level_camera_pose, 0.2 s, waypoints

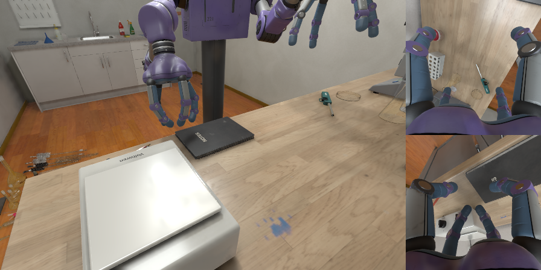R -85 270 502, 12 92 -36, 70 -34 -63, 60, tips 0 -60 179, 60 0 179, 0 20 179, -19 0 179. L 366 69 619, 7 95 -31, -100 8 1, 195, tips 0 110 179, 110 0 179, 0 -110 179, -110 0 179. Camera 345, -1 54 84, 100 2 0
R479567375512592464570466437060t500500500i500500500m500500500r500500500 L592517405507595469400508501195t500500500i500500500m500500500r500500500

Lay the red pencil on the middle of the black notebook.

R474568372504594465595486474060t500499501m500499500 L592517405508595469400508501195
